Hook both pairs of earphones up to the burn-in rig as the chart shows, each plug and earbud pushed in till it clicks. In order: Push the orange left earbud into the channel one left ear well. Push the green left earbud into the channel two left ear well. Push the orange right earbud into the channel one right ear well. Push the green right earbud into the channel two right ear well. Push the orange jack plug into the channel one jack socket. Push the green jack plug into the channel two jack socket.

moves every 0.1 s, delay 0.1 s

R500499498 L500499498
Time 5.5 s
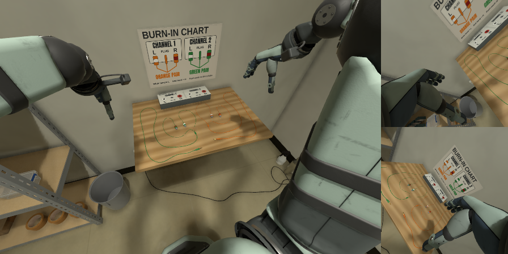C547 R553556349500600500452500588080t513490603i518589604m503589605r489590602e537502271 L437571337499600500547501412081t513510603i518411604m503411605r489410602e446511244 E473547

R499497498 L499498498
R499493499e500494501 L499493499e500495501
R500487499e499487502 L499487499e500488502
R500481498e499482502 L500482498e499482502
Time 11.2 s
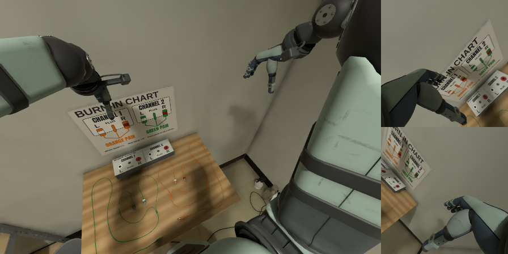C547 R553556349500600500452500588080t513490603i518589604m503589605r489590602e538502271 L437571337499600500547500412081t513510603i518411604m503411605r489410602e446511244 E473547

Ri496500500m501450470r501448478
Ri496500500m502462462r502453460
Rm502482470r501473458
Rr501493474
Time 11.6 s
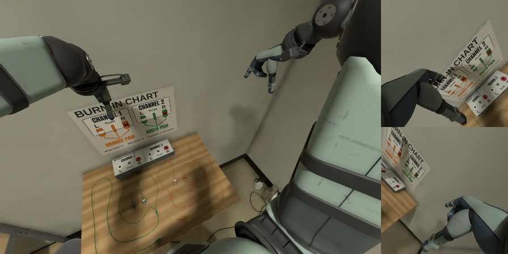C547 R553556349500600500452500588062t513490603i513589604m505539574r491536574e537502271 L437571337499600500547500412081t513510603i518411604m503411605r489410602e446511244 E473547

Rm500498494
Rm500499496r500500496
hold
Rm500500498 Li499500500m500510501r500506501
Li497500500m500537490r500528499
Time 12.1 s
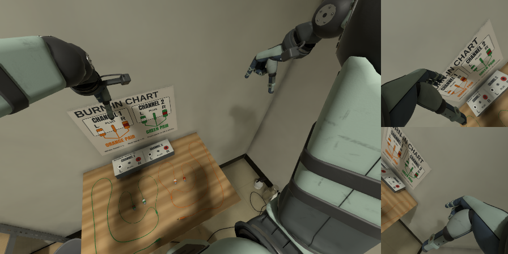C547 R553556349500600500452500588060t513489603i513588604m505536563r491534556e537502271 L437571337499600500547500412081t513510603i518411604m503411605r489410602e446511244 E473547

Li496500500m501550470r501552479
Li496500500m502538462r502548457
Lm502518470r500528459
Lm501504486r501506473
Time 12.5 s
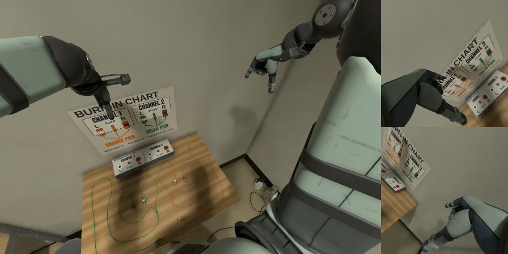C547 R553556349500600500452500588060t513489603i513588604m505537563r491534556e537502271 L437571337499600500547500412063t513510603i514411604m504459580r491460583e446511244 E473547

Lm500502494r501499491
Lm500500496r501500496
Lm500500497r500500498 E507503
E529511
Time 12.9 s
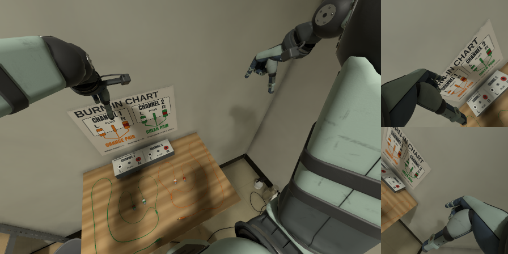C547 R553556349500600500452500588060t513489603i513588604m505537563r491534556e537502271 L437571337499600500547500412060t513511603i513412604m505463564r492466557e446511244 E473547

E560523
E585533
E592536
E578530
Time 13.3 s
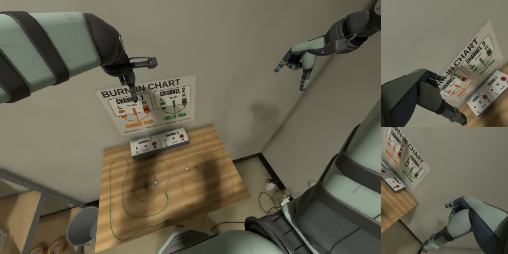C552 R576554338500600500471500596060t513489603i513588604m505537563r491534556e545501264 L461570349499600500528500404060t513511603i513412604m505463563r491466556e451509256 E484551

hold
hold
hold
hold
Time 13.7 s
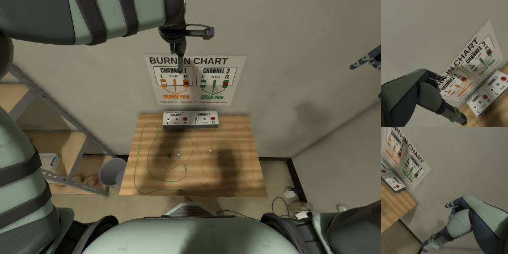C558 R602552316500600500498500600060t513489603i513588604m505537563r491534556e553499254 L494568358499600500502500400060t513511603i513412604m505463563r491466556e460507271 E499557

hold
hold
hold
R493508500499497501500t500502501i500497501e499502509 L493509498500503500500t500498501i500503501
R486518501498493502500t500506501i500494501e497505517 L486519497500505501500t500494501i500506501
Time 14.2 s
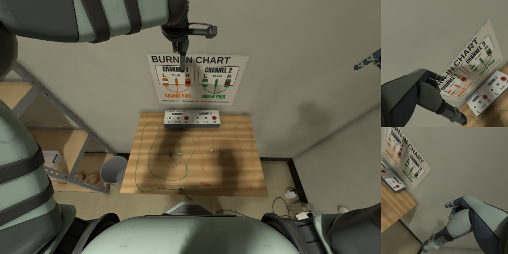C558 R603552316500600500498500600060t513489603i513588604m505537563r491534556e553499253 L494568358499600501501501400060t513511603i513412604m505463563r491466556e460507271 E500557

R478528503497490503500t500508501i500491497e498506520 L477530497501508501500t500492500i500509497
R473536504496487504500t500510496i500490492 L472538496501511501500t500490496i500510492
R472539504496486504500t500510494i500492489 L470541495501512501500t500490494i500508489
R472539503496486504500t500507494i500494488 L470541495501512501500i500506488
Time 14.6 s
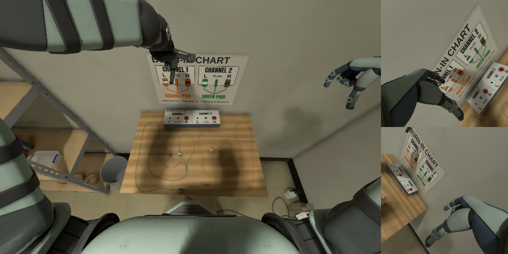C558 R593566317495600494481505598044t512499603i513574601m505537563r491534556e553501261 L485583356497600501487501401045t512501603i513426601m505463563r491466556e451508273 E500557

R473540503496486505500i500493493e506508518 L471541494501512501500i500507493
R473540503496486505500i500491496e508510521 L471542494501512501500t496506494i501509496
R474540503496486504500t499495491i501490499 L471542495501511502500t499505491i501510499
R473540504496486504500t499499488i501495499 L471541495501511502500t499501488i501505499
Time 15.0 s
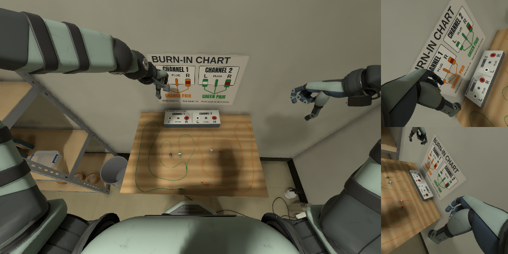C558 R581584319491599486460509591031t513507602i513565592m505537563r491534556e555504269 L472601355496600504469502405032t514493602i513435592m505463563r491466556e438512278 E500557

R473540504496486505500t500504491i501495500 L471541495501512501500t500496491i501505500
R474540503496486505500t500508494i500496500 L471541495501512501500t500492494i500504500
R474540503497486504500t501510496i500496500 L471541495500512502500t500490496
R474540503497486504500t501510499i500498500 L471541495500512502500t501489499i500502500
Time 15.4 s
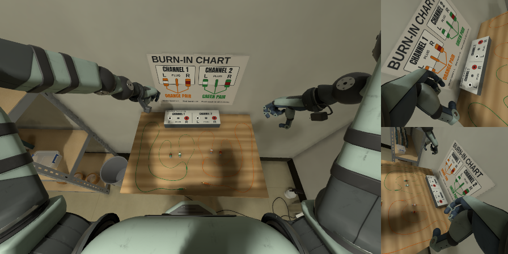C558 R570602320488597477440511579024t513511591i514559592m505537562r491534556e557512281 L459620353494600505452502412024t513489591i514441592m505463563r491466556e427521284 E500557

R474540504496486504500t501504499 L471541495501512501500t500496499
R475541504496486504500t500502500 L471541495502511501500t500499500
R475541503496486505500t500501500 L471542495501511501500t500499500
R475540503496486505500t500504500 L471541495501512502500t501497500
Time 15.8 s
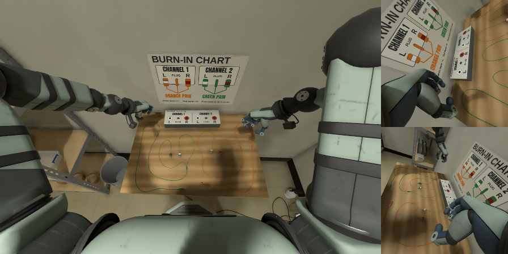C558 R558621322488594468424512564016t514518590i514557592m505537562r491534556e558524293 L447638351493599508438502422017t513482590i514442592m505463563r491466556e417533289 E500557

R475541503497486504500t500503499i500496499m500500499r500500499 L472541495501512502500t500499499i500502499
R476541503497486504500t500501500i500499500m500501500 L473541495501512501500t501495498i501507497m500500498r500500498
R476541503496486505500t500501500i500498500m500500501 L472541494501512501500t500499500i500501500m500500499r501500500e486541505
R476541503496486505500i500502500m500500501 L473539494501511502500t500496500i500503500m500500499r500500499
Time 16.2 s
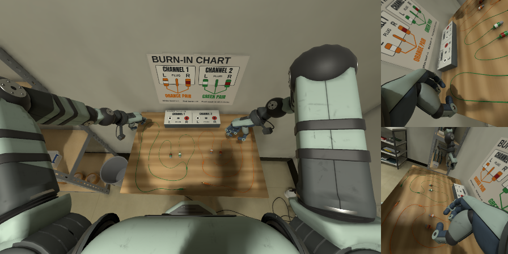C558 R547639324490591460411509545013t514521590i514556591m505537562r491534555e559540303 L434657349492599510424501435012t514479589i515446590m505463562r492466555e411549293 E500557

R477541503496486504500 L478531496501509501500t500500501i499496502m500500501r500500501
R478542503497487504500 L485521497501506501500
R478543502497489504500 L494510498
R480541502498491503500 L499502498500501500500i500499500
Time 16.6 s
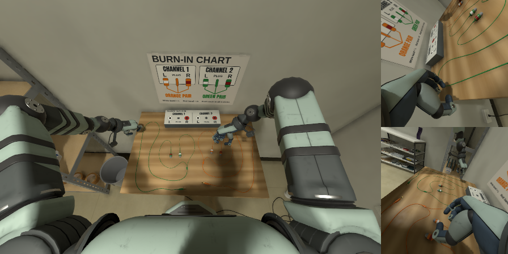C558 R537658325493588452403506525013t514522590i514557591m505537563r491534555e560561308 L426669348492599512417500444012t514478590i514443592m505463562r492466555e408562294 E500557

R485534501499495502500
R490525500
R495515500
R498508500
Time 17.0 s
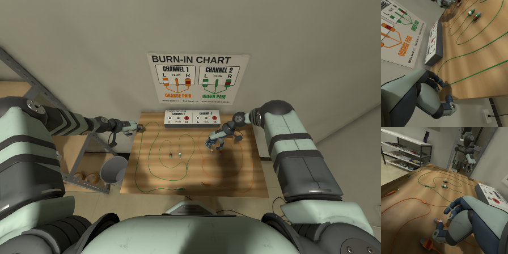C558 R531671326494586450402504518013t514522590i514557591m505537563r491534555e561579308 L426670347492599512417500445013t514478590i514443592m505463562r492466555e407563294 E500557

R499504499
R500501498
hold
hold
hold
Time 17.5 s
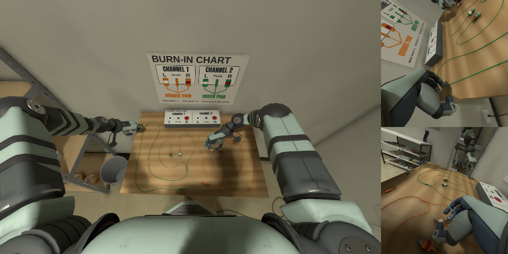C558 R530673326494587450402504518013t514522590i514557591m505537563r491534555e561582308 L426670348492599512417500445013t514478590i514443592m505463562r492466555e407563294 E500557

hold
R501499498 L502498499
R501498497
hold
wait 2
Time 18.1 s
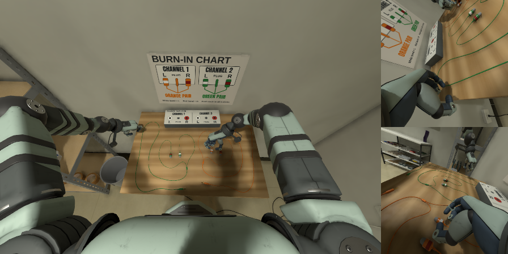C558 R530673326494587450402504518013t514522590i514557591m505537563r491534555e561581308 L426669348492599512417500445013t514478590i514443592m505463562r492466555e407563294 E500557

R497503498
R495507498
R496510498 L501499498
R499510499
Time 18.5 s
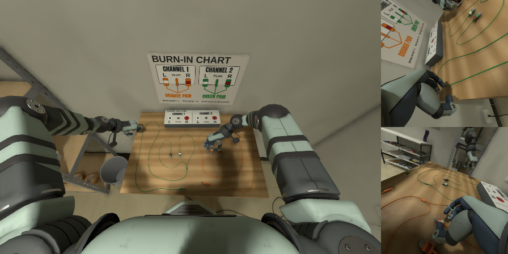C558 R529675326494587450402504518013t514522590i514557591m505537563r491534555e561583308 L426669348492599512417500445013t514478590i514443592m505463562r492466555e407563294 E500557

R500509498
R500507499
R500505499
R501503498
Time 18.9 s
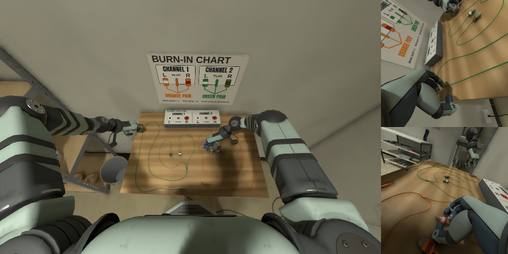C558 R528679326494587450402504518013t514522590i514557591m505537563r491534555e561588307 L426669347492599512417500445013t514478590i514443592m505463562r492466555e407563294 E500557

hold
R501501498i499500501
hold
hold
R501501499500500499500t501502500i500499501
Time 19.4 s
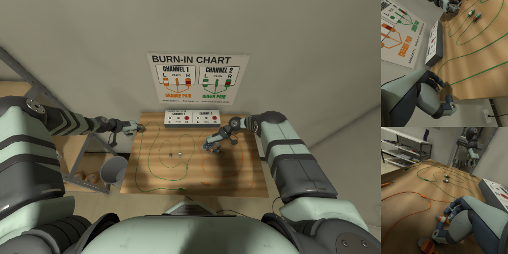C558 R528679326494587451402503518012t514522590i514557591m505537563r491534555e562589307 L426669348492599512417500445013t514478590i514443592m505463562r492466555e407563294 E500557

R502502500t501505500i501496501
Ri500496501
Ri500496501
Rt500502500i500496501
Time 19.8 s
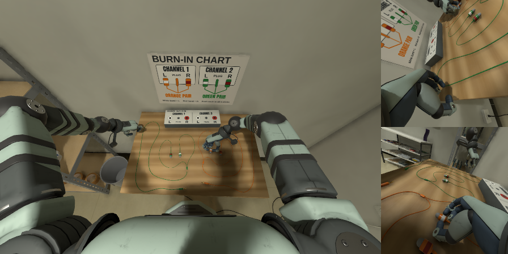C558 R528679327494587451402503518008t515525590i515554591m505537563r491534555e562589307 L426669348492599512417500445013t514478590i514443592m505463562r492466555e408563294 E500557

Ri500496501
R503501497t500502500i500496500
Rt500499500i499500500
Rt500501499i500498499m500500499
